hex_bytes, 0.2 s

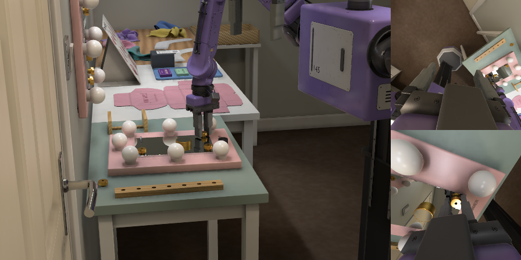R 12 613 1869, 0 100 0, 82 0 58, 25. L 121 208 1298, 0 100 0, -73 0 68, 94. Base. Camera 662, -1 31 95, 100 2 0

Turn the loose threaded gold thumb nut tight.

808801805803804D3BFFF800800800800800800000800800800
